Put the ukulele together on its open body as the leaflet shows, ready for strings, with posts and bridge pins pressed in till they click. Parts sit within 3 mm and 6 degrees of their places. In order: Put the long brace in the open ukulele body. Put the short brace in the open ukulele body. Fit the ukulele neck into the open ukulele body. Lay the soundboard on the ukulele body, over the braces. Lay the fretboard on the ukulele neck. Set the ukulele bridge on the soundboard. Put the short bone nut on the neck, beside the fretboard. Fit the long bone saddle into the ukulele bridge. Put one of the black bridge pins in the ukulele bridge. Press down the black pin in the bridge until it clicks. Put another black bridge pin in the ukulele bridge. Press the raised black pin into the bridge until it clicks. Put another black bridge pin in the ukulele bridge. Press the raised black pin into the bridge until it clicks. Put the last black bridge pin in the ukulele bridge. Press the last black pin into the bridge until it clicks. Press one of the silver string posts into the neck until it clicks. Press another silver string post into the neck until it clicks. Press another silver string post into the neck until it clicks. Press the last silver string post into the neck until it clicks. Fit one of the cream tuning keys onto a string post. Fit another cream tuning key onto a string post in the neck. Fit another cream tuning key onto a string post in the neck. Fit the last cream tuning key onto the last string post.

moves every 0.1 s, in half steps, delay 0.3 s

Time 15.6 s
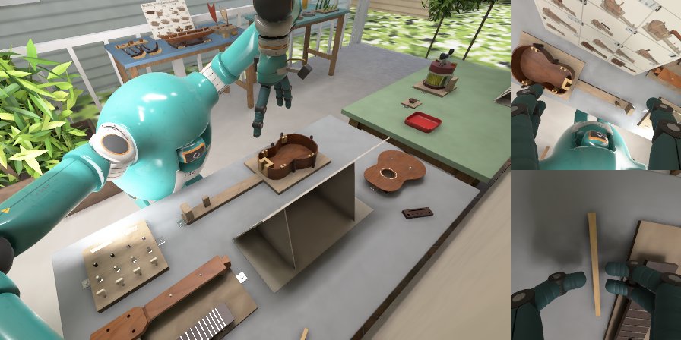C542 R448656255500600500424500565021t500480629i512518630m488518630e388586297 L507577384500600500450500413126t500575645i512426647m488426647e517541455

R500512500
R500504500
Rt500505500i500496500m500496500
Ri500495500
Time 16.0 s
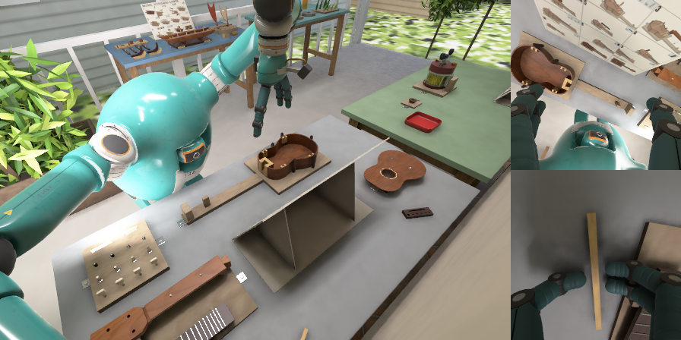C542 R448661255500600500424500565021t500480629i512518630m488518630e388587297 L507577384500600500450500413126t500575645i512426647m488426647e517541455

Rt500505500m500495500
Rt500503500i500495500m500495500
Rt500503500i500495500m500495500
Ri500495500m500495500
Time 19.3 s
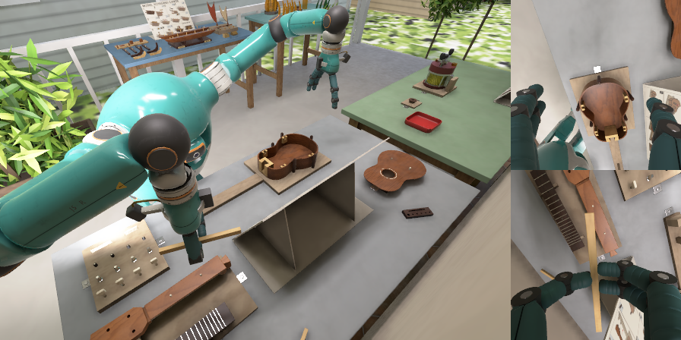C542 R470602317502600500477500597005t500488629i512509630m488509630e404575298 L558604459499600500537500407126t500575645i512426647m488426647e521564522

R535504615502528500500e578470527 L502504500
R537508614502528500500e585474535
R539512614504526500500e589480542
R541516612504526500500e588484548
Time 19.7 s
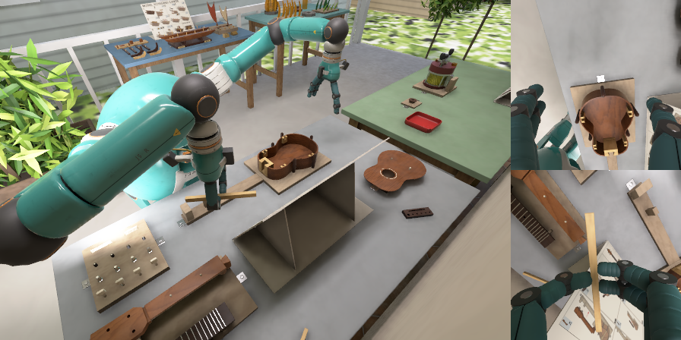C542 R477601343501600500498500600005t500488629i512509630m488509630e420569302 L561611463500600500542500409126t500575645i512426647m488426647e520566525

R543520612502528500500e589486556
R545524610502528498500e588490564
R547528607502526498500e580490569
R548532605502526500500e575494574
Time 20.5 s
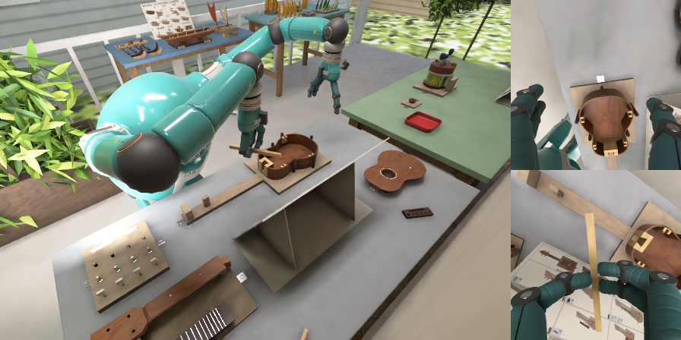C542 R495609392502600501538498592005t500488629i512509630m488509630e458562327 L561611463500600500542500409126t500575645i512426647m488426647e520566525

R563550589502528498500
R564554587502526498500
R566556583502524500500
R567558577502524500500
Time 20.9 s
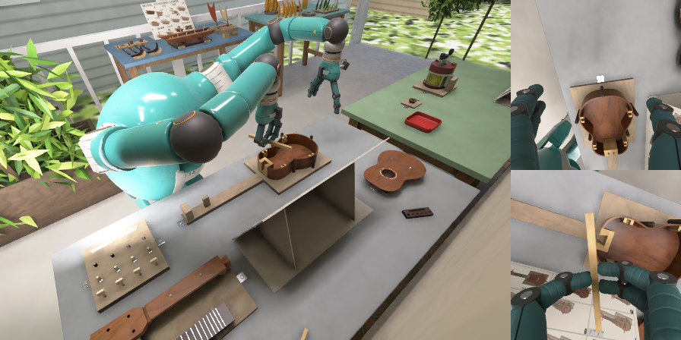C542 R508618414502600501556498583005t500488629i512509630m488509630e472565347 L561611463500600500542500409126t500575645i512426647m488426647e520566525

R566558569502524498500e518538590
R559554556502520498500e512534583
R549546543502516498500
R535534528502510498500
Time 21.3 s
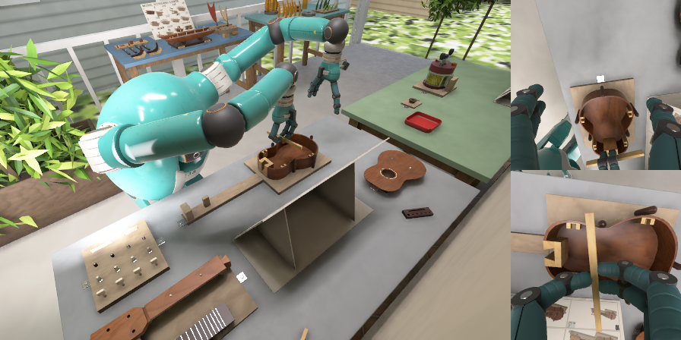C542 R522630433502600502571498570005t500488629i512509630m488509630e481573369 L561611463500600500542500409126t500575645i512426647m488426647e520566525

R524522515
R513510507502502498500
hold
R500500498500500498500
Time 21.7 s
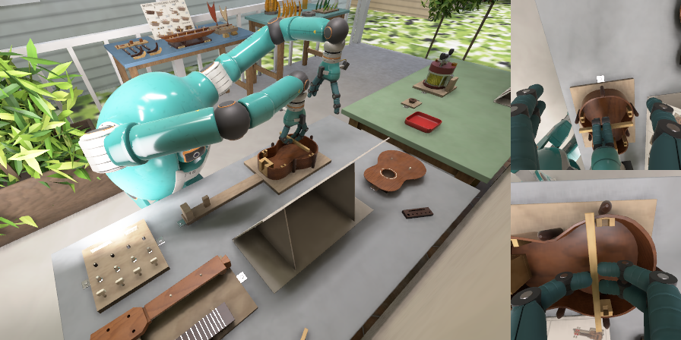C542 R532641443502600502579497561005t500488629i512509630m488509630e482581385 L561611463500600500542500409126t500575645i512426647m488426647e520566525

hold
hold
R508504499498502498500
R514506498496502496500
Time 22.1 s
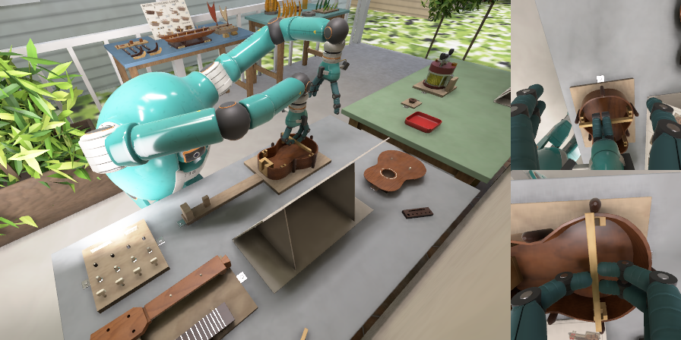C542 R534642444503600503580496560005t500488629i512509630m488509630e483582386 L561611463500600500542500409126t500575645i512426647m488426647e520566525

R510506499498502496500
R502504500
R500504498
R500504500
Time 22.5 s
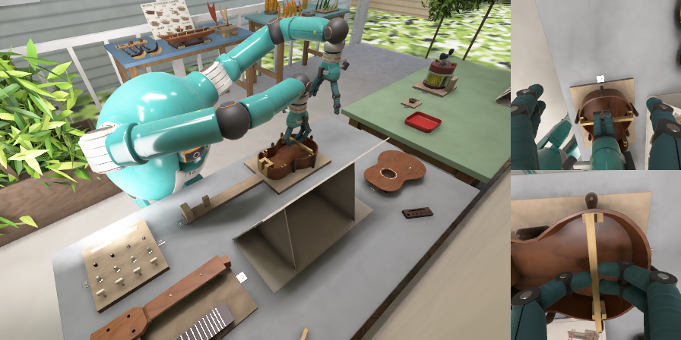C542 R535643443505600501580496559005t500488629i512509630m488509630e482582388 L561611463500600500542500409126t500575645i512426647m488426647e520566525

hold
R500504502
hold
R500504500
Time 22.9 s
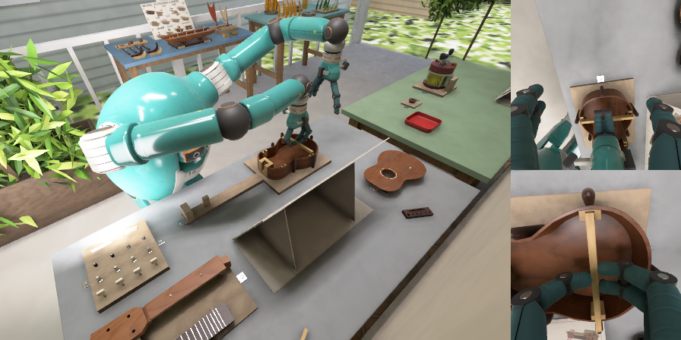C542 R536644443506600501581495559005t500488629i512509630m488509630e482583387 L561611463500600500542500409126t500575645i512426647m488426647e520566525

R498502500
R498502502502500502500
R498502502
R498504500502500502500
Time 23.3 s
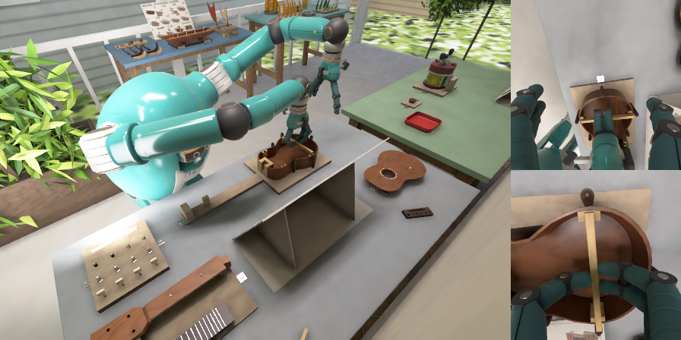C542 R536644443506600501581495559005t500488629i512509630m488509630e482583388 L561611463500600500542500409126t500575645i512426647m488426647e520566525

R500502500502500502500
R500502502502500502500
R500502502
R500504500
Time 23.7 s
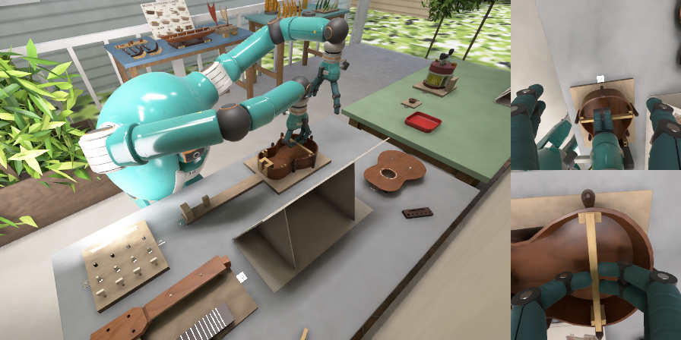C542 R535645444505600502581495559005t500488629i512509630m488509630e483584387 L561611463500600500542500409126t500575645i512426647m488426647e520566525

R500502500502500502500
R500502500
hold
hold
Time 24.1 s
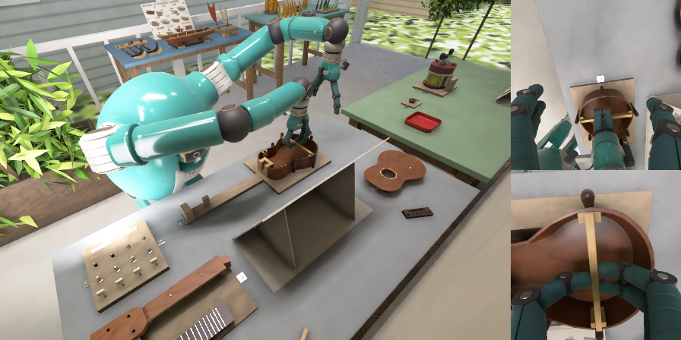C542 R536645444504600503581495559005t500488629i512509630m488509630e483584387 L561611463500600500542500409126t500575645i512426647m488426647e520566525

hold
R500504500
R500508500
hold
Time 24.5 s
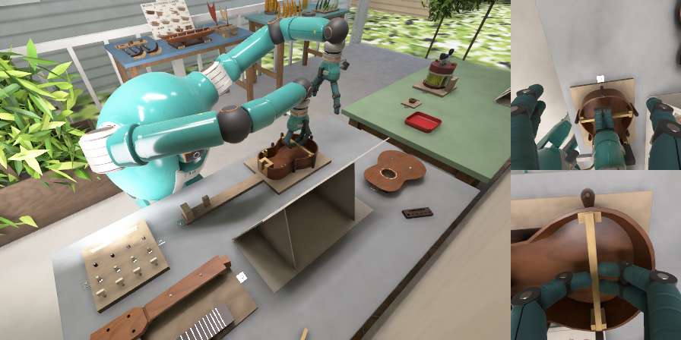C542 R536646444503600504581495559005t500488629i512509630m488509630e483585387 L561611463500600500542500409126t500575645i512426647m488426647e520566525

hold
hold
Rt500502499i500499500m500499500
Rt500500499i500499500m500499500
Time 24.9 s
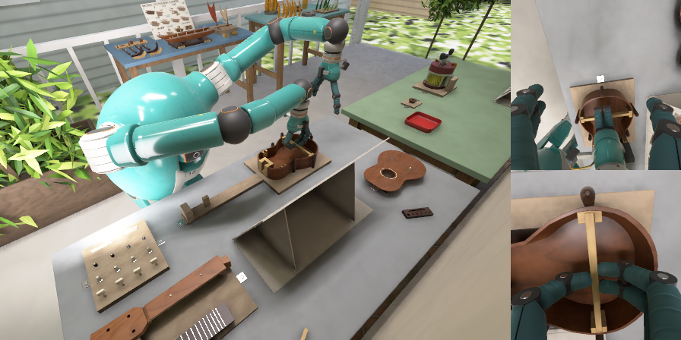C542 R536647444503600504581495559005t500488629i512509630m488509630e483585387 L561611463500600500542500409126t500575645i512426647m488426647e520566525

Rt500498500i500502500m500502500
Rt500497500i500503500m500503500
Rt500497500i500504500m500504500
Ri500504500m500504500
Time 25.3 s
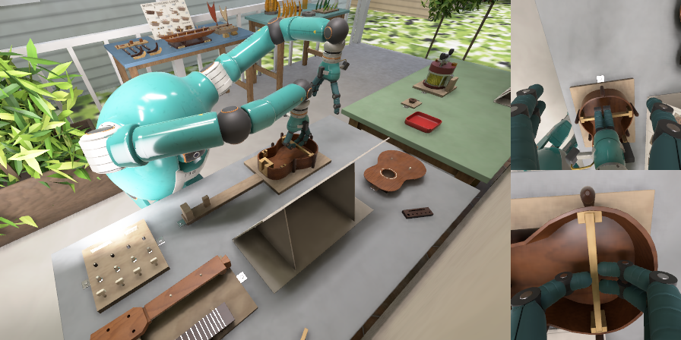C542 R536647444503600504581495559006t500487629i512509631m488510631e483585387 L561611463500600500542500409126t500575645i512426647m488426647e520566525

Rt500499500
hold
Ri500501500
hold
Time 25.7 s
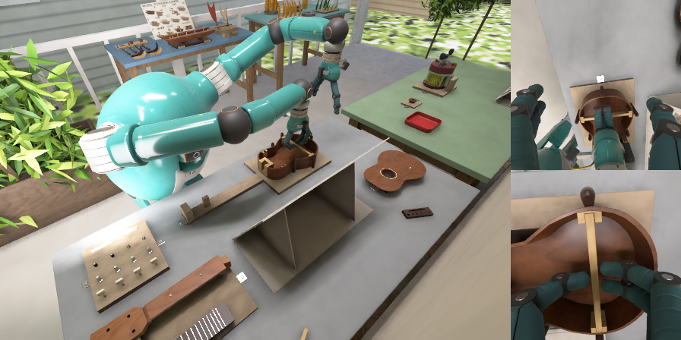C542 R536647444503600504581495559013t500484629i512513631m488514631e483585387 L561611463500600500542500409126t500575645i512426647m488426647e520566525

hold
R500484500t500497501i500503500m500503500
R500468496
R500450486500504500500t500498500i500503500
R499436472500510502500
R497420454500516502500e494446464
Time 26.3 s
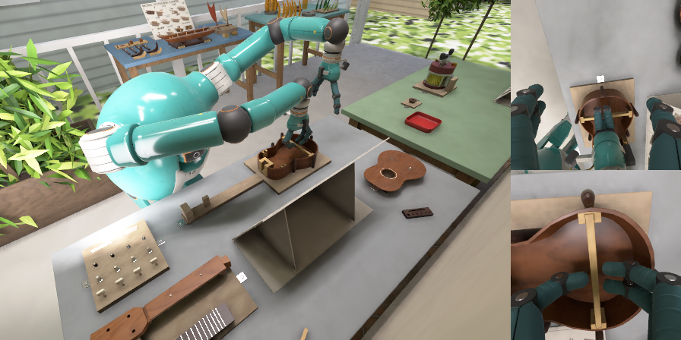C542 R536644444503600504581495559017t500482630i512516631m488516631e483585387 L561611463500600500542500409126t500575645i512426647m488426647e520566525

R495410436500520502500
R493408422500522502500
R492412416500522502500
R492418410498522502500
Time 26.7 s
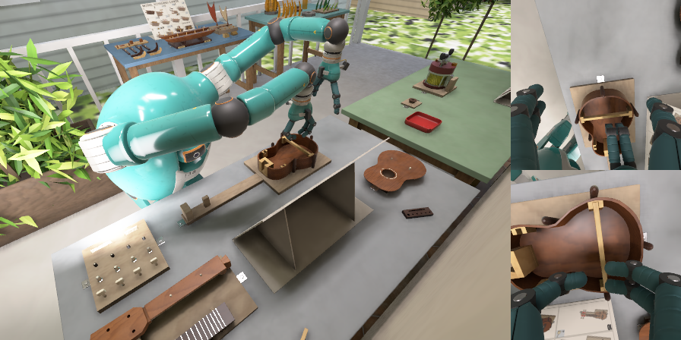C542 R535629436503600504586495551020t500481629i512518631m488518631e482576381 L561611463500600500542500409126t500575645i512426647m488426647e520566525

R489424407498522502500
R487428403498522502500e471460437
R488434399498520502500e467462439
R488440395500520502500e469472439
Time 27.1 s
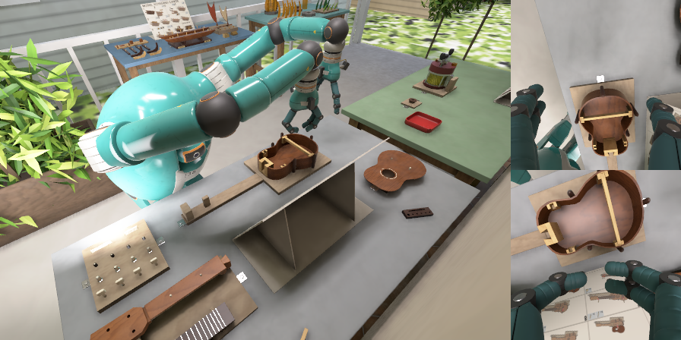C542 R533610417503600503593496536020t500481629i512518631m488518631e478566367 L561611463500600500542500409126t500575645i512426647m488426647e520566525

R487446391500520502500e467478439
R485454387498520502500e465482442
R485460387498520502500e466486446
R485468385498518502500e466492448
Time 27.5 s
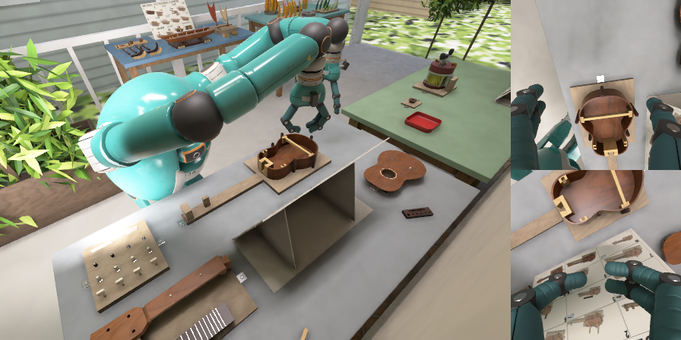C542 R530596394502600503598497521020t500481629i512518631m488518631e471558352 L561611463500600500542500409126t500575645i512426647m488426647e520566525

R484476381498518502500e464496448
R484486379498520502500e466500450
R484494379498520502500e464506452
R484504379500520502500e469510455
